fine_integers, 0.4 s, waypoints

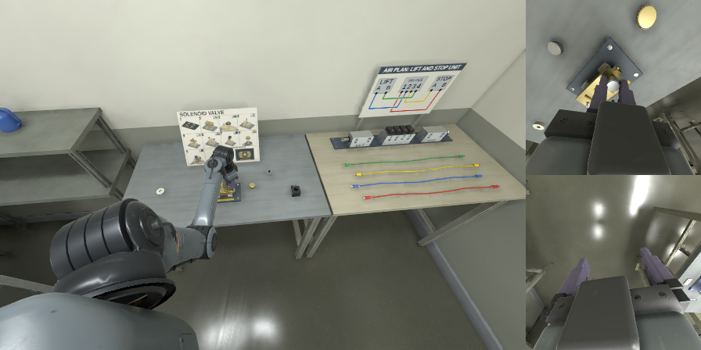R 330 -457 242, 0 0 -100, 0 -100 0, 94. L 278 659 77, 0 0 -100, 27 -96 0, 24. Base. Head 66 52. Camera 191 69 879, 25 57 -78, 91 -41 0
32980,-45670,24221,31414,-5,-2,9400,27788,65867,7718,31093,4344,-25,2379,0,0,0,11512,9023

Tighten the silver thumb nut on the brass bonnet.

32974,-45704,24201,31414,-6,-2,9400,27779,65875,7710,31380,-880,-32,1392,-29,12,0,11509,9023
